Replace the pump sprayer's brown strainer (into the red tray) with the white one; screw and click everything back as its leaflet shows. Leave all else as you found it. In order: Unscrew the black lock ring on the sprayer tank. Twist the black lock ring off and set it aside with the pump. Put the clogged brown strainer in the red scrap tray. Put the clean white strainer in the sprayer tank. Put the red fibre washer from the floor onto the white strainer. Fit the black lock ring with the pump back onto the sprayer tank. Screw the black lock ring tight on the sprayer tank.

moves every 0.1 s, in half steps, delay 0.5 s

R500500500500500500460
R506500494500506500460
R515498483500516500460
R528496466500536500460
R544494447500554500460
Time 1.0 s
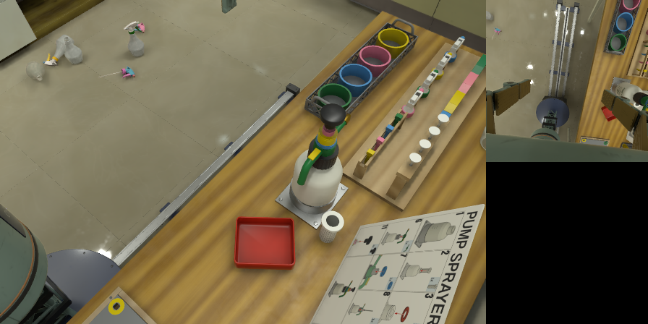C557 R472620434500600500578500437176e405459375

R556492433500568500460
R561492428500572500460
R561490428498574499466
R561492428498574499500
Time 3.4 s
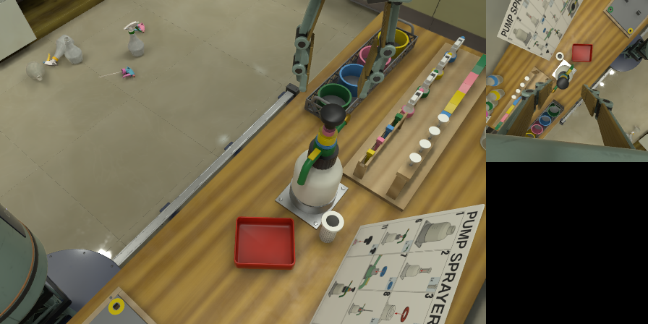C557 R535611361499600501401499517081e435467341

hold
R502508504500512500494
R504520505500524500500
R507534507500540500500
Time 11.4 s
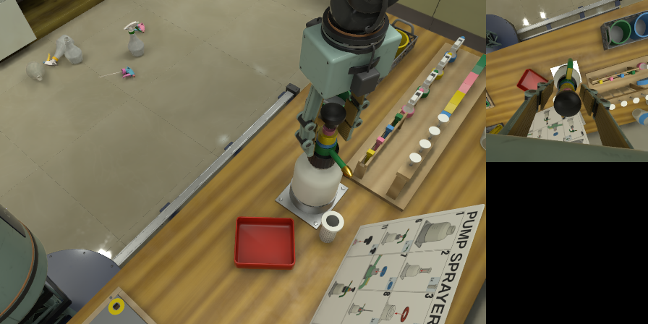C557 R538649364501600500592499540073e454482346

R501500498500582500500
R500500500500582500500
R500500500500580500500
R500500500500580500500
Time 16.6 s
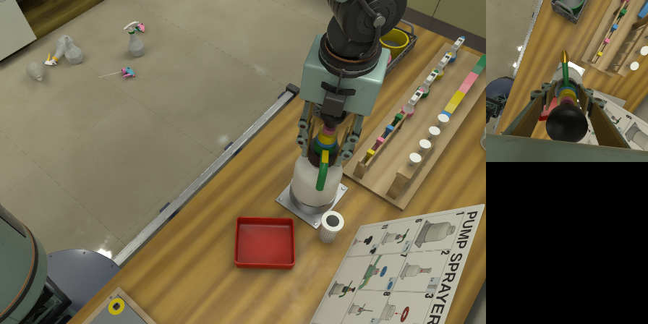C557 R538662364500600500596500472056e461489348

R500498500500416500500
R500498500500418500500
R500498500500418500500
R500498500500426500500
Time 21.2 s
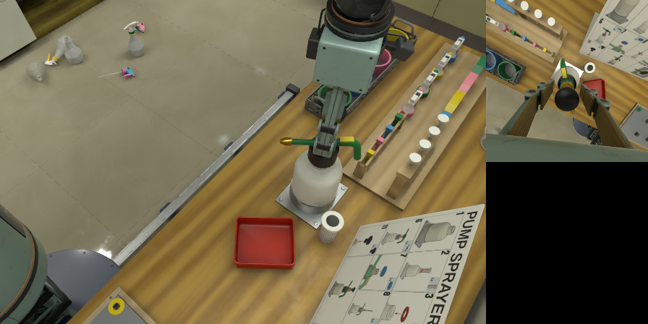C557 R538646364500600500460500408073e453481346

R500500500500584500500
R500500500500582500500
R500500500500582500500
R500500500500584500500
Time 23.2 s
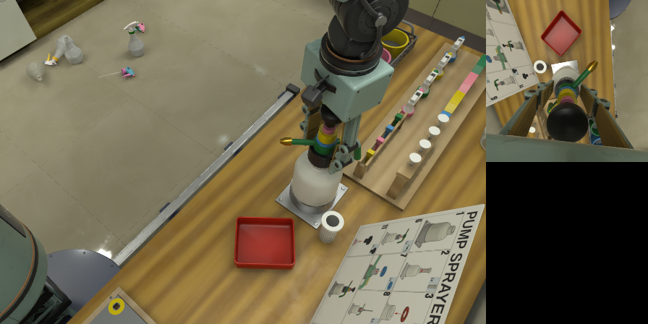C557 R538662364499600500447500585071e461489348

R500500500500462500500
R500500500500438500500
R500500500500422500500
R500500500500418500500
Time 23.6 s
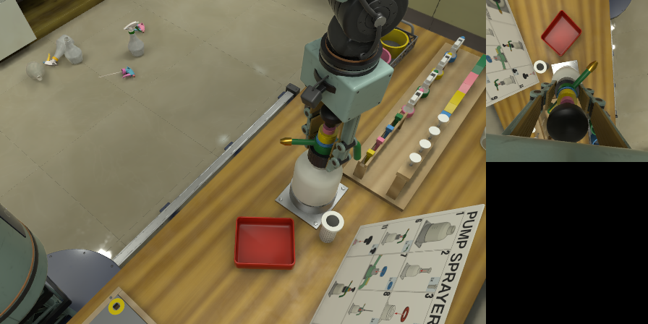C557 R538661364500600500447500585057e461489347

R500500500500418500500
R500500500500416500500
R500500500500416500500
R500500500500416500500
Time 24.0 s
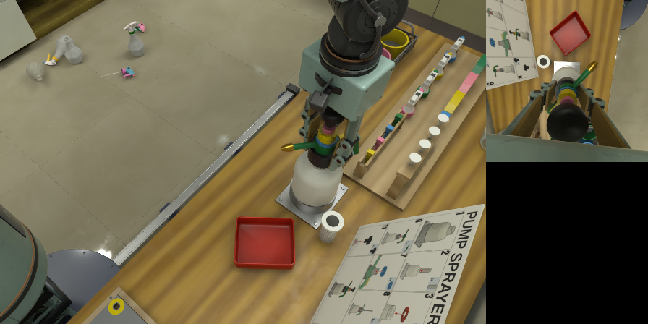C557 R538661364500600500426500567057e461489348

R500500500500418500500
R500500500500418500500
R500500500500416500500
R500500500500416500500
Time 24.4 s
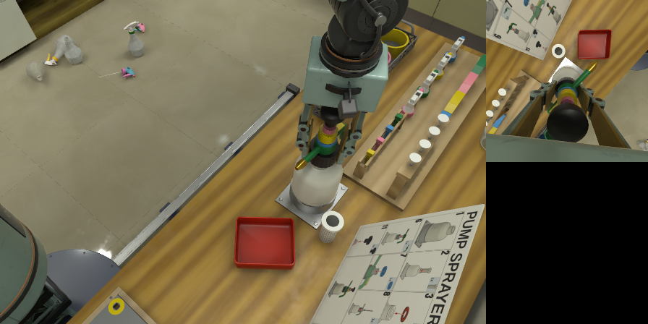C557 R538661364500600500401500512057e461489348

R500500500500416500500
R500500500500416500500
R500500500500416500500
R500500500500418500500
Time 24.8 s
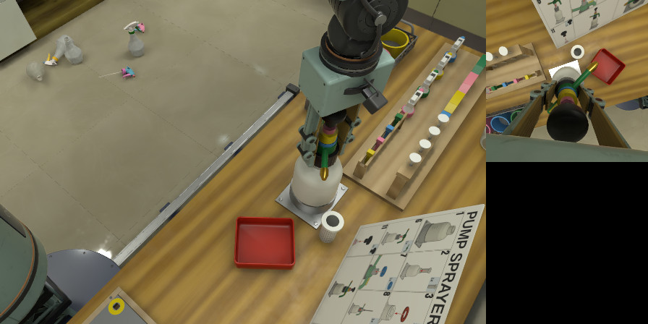C557 R538661364500600500412500452057e461489348

R500500500500418500500
R500500500500416500500
R500500500500416500500
R500500500500416500500
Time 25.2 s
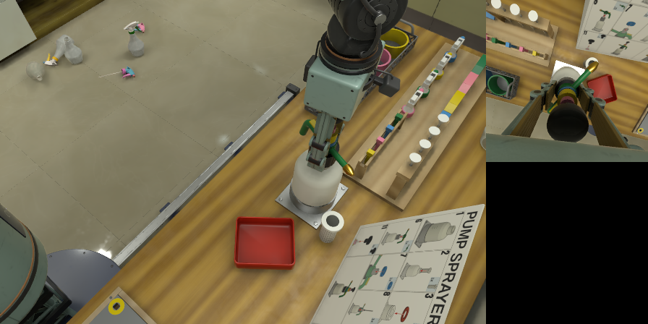C557 R538661364500600500457500410057e461489348

R500500500500416500500
R500500500500416500500
R500500500500418500500
R500500500500418500500
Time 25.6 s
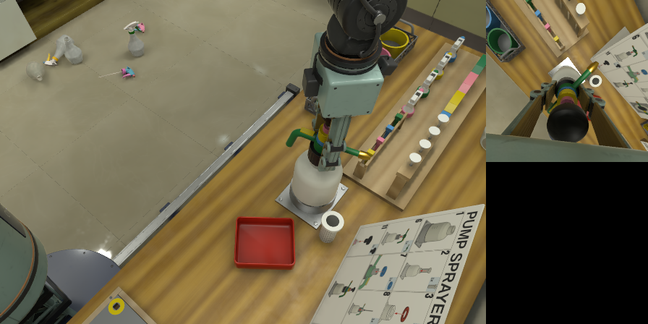C557 R538661364500600500517500401057e461488348

R500500500500418500500
R500500500500426500500
R500500500500446500500
R500498500500468500500
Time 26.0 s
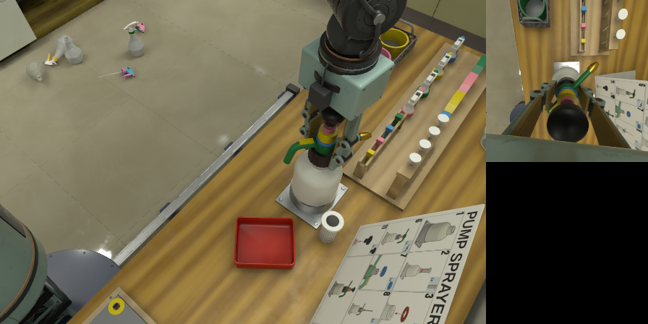C557 R538661364500600500571500430057e460488348

R500494500500486500500
R500490500
hold
hold
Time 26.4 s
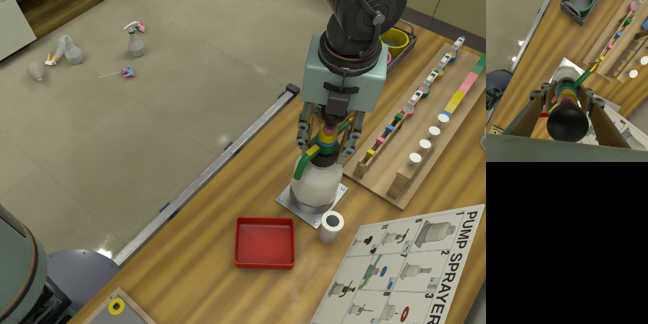C557 R538661364500600500598500481057e460488348

hold
R500484500
R500468500
R500446500
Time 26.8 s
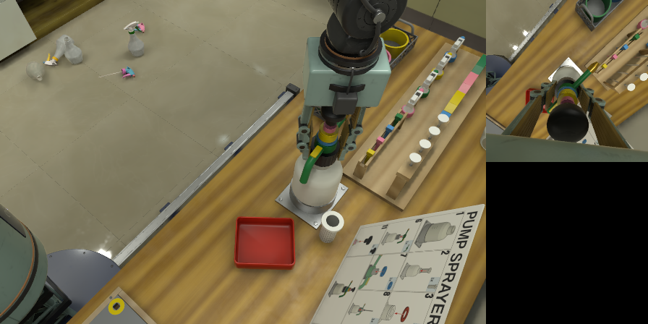C557 R538660364500600500600500496057e460488347

R500436500
R498442499
R498460499
R500484500
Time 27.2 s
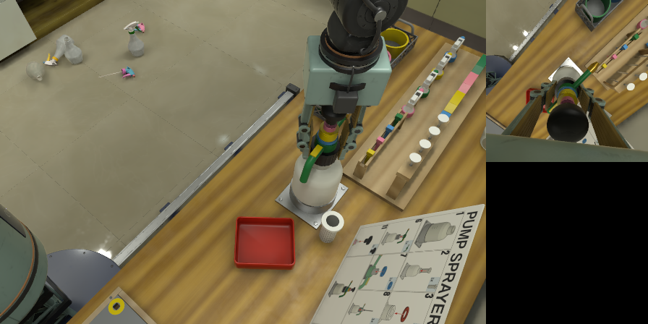C557 R538659364500600500600500496057e459487347

hold
hold
R502500501
hold
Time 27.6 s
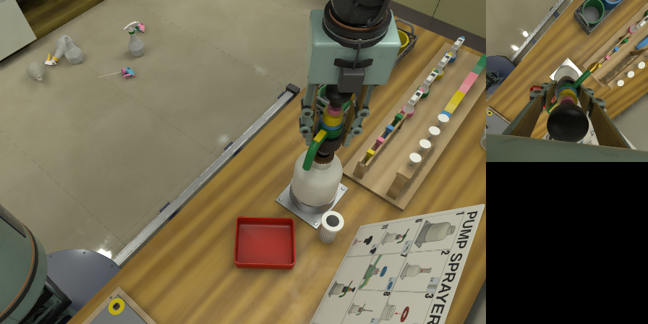C557 R537647364501600500600499496057e453481346

R500498500
hold
hold
hold
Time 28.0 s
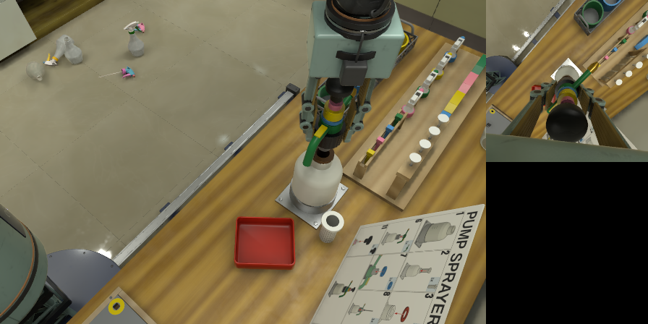C557 R537645364500600500600500496057e452480346

hold
R489500507
R474500515
R448500524
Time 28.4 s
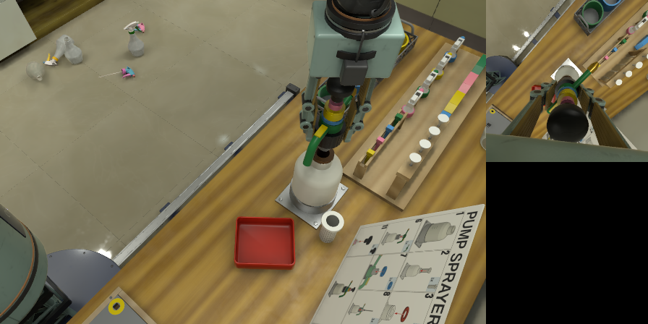C557 R538645364500600500600500496057e452480346

R423504525
R403512515
R396518504
R396528485
R399534473
